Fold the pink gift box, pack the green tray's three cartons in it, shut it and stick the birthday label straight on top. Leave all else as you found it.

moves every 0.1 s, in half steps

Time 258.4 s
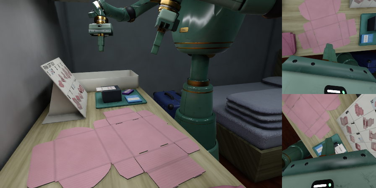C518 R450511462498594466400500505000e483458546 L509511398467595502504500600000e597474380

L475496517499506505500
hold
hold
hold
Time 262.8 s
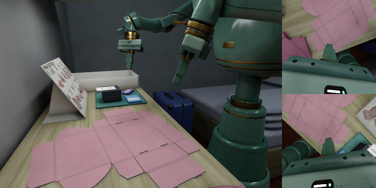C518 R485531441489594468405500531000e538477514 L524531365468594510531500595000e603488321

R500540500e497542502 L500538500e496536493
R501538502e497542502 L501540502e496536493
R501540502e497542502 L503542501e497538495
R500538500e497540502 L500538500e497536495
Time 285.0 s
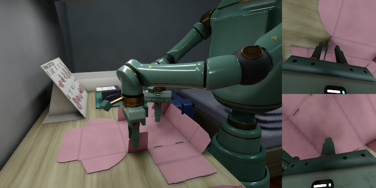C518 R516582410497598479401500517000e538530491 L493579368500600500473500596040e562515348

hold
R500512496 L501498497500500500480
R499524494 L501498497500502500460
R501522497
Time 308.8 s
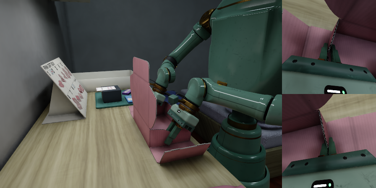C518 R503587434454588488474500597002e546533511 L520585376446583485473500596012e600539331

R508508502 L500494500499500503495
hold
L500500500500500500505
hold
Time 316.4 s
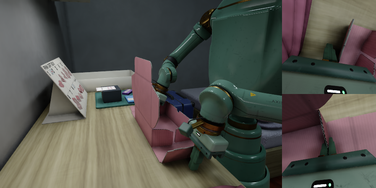C518 R505587434454588488474500597002e547534512 L536589348480598505474490596000e615535321

L496504528
L493502530
L492500529
L493500523
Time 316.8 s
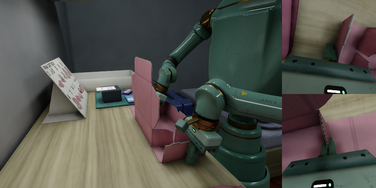C518 R505587434454588488474500597002e547534512 L534589354480598505474490596000e612537324

L495500515503500501500
L497498511505500501500
L497492507508500502500
L499486505511500503500
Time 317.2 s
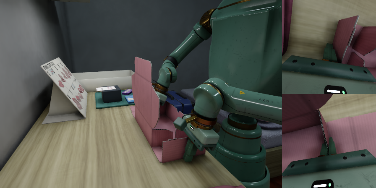C518 R505587434454588487474500597002e547534512 L534589356480598509474486595000e612538324

L498482508514500503500
L496480512514500503500
L494478518516500504500
L493476523518500506500
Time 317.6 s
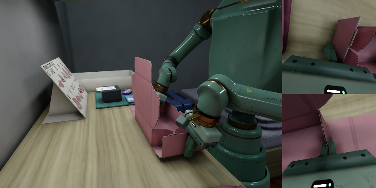C518 R505587434454588487474500596002e547533512 L534585357477596518474476594000e614536322

L491474531520500506500
R503512498 L490474537522500505500e502508508
L488476542522500505500
L487480548520500506500
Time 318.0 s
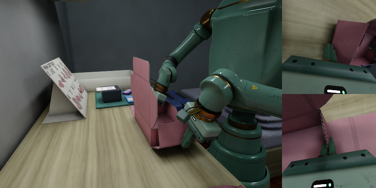C518 R505586435453587488474499597003e547534512 L532578362474592530475463590000e614536322

L486488550520500506500
L486496550521500504500
L488500542516502504500
L490502534511502503516
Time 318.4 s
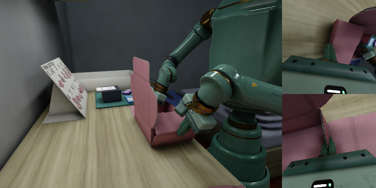C518 R505586435453587488475499597003e547534512 L530574370471586542477451584000e614538324

L493490519508500502500
L497478507505500501529
L496482509
L494492518497498499517
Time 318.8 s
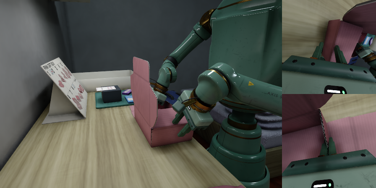C518 R505586435453587488474500597003e547534512 L529571373470584546478447582038e613538324

L494500520489498497500
L494506520481500495500
L494508520480500494500
L494508518482500494500
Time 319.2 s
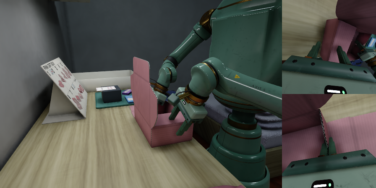C518 R505586435453587488474500597002e547534512 L528572378472589535475458587055e606538327

L496506512
L498504504497500499500
hold
hold
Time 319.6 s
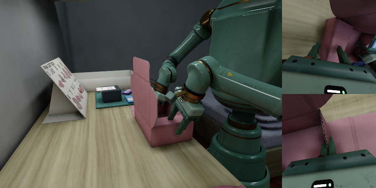C518 R505586435453587488474500597002e547534512 L527572380473591531475462589055e604538328

hold
L495504510498498504500
L489506521497498507493
L487508522495496508500e499516529
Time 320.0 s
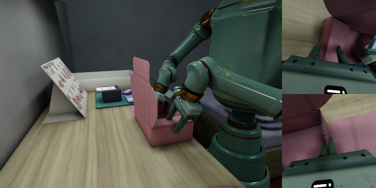C518 R505586435453587488474500597002e547534512 L526573382470591529475463589048e604539330

L487514517489496509486
L490520506480496510500
L490528503475496508497
L488532500471496506500
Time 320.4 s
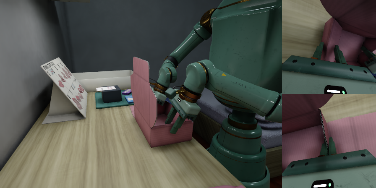C518 R505586435453587488475499597003e547533512 L524576382463592512474478594036e603542335

L489532497469496507500
L488530496473498514497
L490526495477498521500
L488526496478498525500
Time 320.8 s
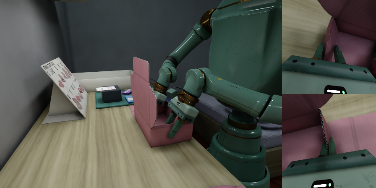C518 R505586435453587488475500597002e547534512 L522582382452588492473495596033e603545340

L490522495479500522491
L496512493488500514500
L499508494499500505490
L501508490500500500490
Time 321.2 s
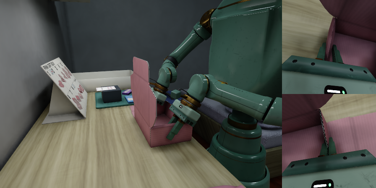C518 R505586435453587488475499597002e547533512 L522583380445582485474500596020e606545340

L501508490500500500490
L501510490500498500490
L499512491499498498492
L499514494
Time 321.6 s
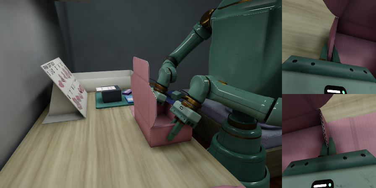C518 R505586435453587488475499597002e547533512 L522583379445582485474500596010e607545339

L500518496
L500522496500498500496
L498524497
L498528497
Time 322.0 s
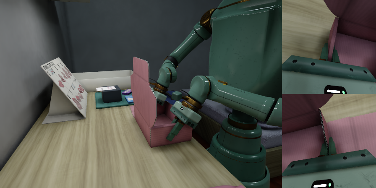C518 R505586435453587488475499597002e547533512 L522584379444581485474500596009e607545339

L498532497501498497504
L498534497e498498497
L498528497499500498497
L497526495
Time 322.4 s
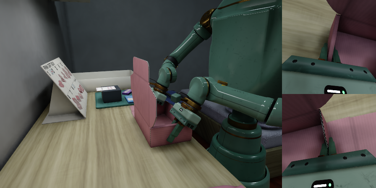C518 R505586435453587488475500597002e547533512 L522585379446583486474499597011e606544338

L496526493
L496528493498498504497
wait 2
L497520495
L497512495
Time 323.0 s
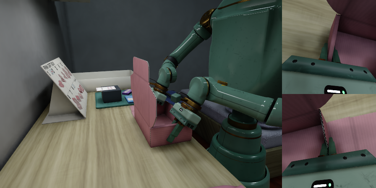C518 R505586435453587488475500597002e547533512 L522585379446583486474499596010e606545338

R510512497 L497504495
R512510497 L497496495
L495496496498500504497
hold
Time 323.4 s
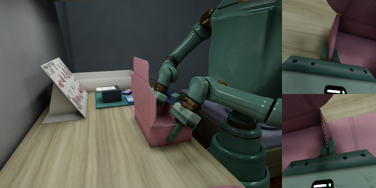C518 R505586435453587488475499597002e547534512 L522585378446583486474500597009e606545338

L496498498499498505497
L496498498499498505495
hold
L496498498499498505515
hold
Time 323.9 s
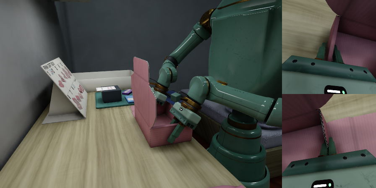C518 R505586435453587488475499597002e547534512 L522585378446583486474500597024e606545338

L497502499498498504487
L499508498
L499512498
L499518498500498500497
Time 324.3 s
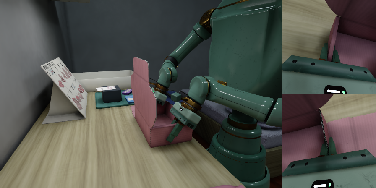C518 R505586435453587488475499597002e547534512 L522585378445582485474500597009e606545338

L499522498
R510510497 L500526500498498501495
L499532498498498501495
hold
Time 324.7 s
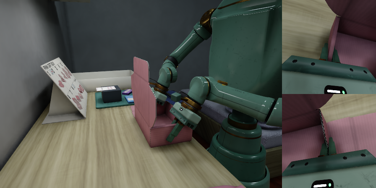C518 R505586435453587488475499597002e547534512 L522585378445582485474500597009e606545338

L499532498500498500514
hold
R510510497499498498500 L499526498499498503487
hold
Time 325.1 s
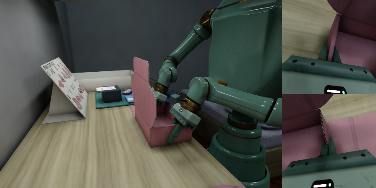C518 R505586435453587488475499597002e547534512 L522586379447583486474499597011e606545338

hold
hold
hold
hold
R510510497499498498523
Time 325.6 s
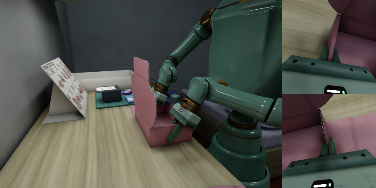C518 R505586435453588488475500597005e547534512 L522586379447584486474500596010e606545339

hold
hold
R501508502
R501502502
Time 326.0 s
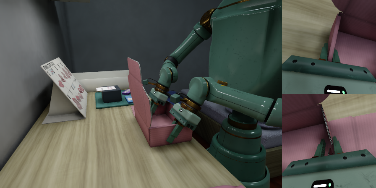C518 R506587435454588488474500597025e547534512 L522586379447584486474499597010e606545339

R510480505500500496500
R517454508502500492500 L497522495497498507495
R517438508504500491500 L493514492497500507500
R519436507504502491500 L491504489497502507500
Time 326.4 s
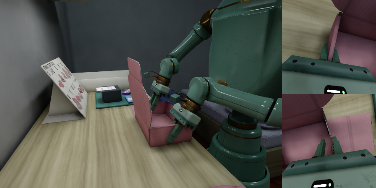C518 R510576437459591489475500597025e546532513 L522586379447584487474499597009e606545338

R519436507504502491500 L490502487497502507500
R513440511503500489475e476476503 L493502488
R495460526505500481500 L498504478
R475482543508500474500 L499504463498500504500e507486470
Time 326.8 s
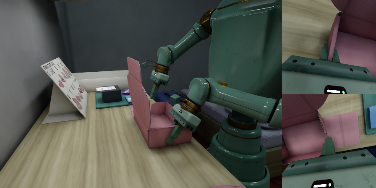C518 R511566441470595492475500597000e542527515 L521585375446583486475500597009e606544336

R466502556507498477500 L502504457e510482466
R467516565505498481500 L502506457499498503500e514484468
R472528569503500489500 L502510473
R474536569501502495500 L500512488
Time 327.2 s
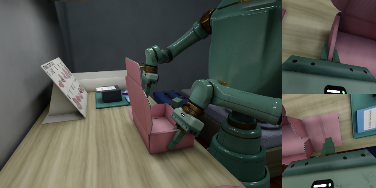C518 R504571455482598495474500597000e542523523 L521586369447583486473499596009e608541331

R476540568 L499512494
R477542563502500499500 L499512494497502507500
R481552549
R486562534502500499500
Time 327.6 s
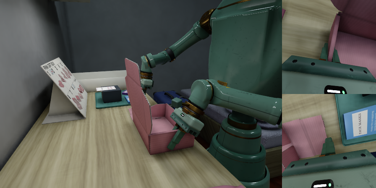C518 R499581468483598495474500597000e548522531 L521586369447584486474499596009e607541331

R495548515
R499528503
R500514500
R502510499
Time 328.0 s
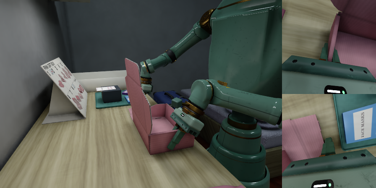C518 R499587469483598496474500597000e550525530 L521586369447584486474499596009e607541331

R501510497
R499508498
R500506500
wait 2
R502504492
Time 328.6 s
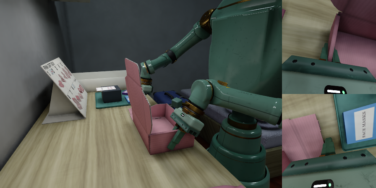C518 R499588469483598496474500597000e550525530 L521586369447584486474499596009e607541331

R503504486
R505502478
R506502475
hold
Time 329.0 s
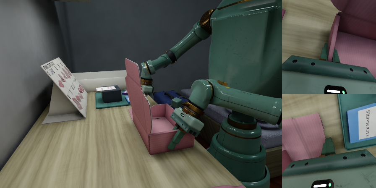C518 R500588467483598497475499597000e549526528 L521586369447584486474500596009e607541331

hold
hold
R494500487
R488498484497498499500
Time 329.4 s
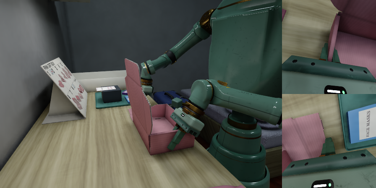C518 R499588466483599497474499597000e549526528 L522586368447584485473500596009e607541331

R488492484
R495486489
R500478488
R503472486
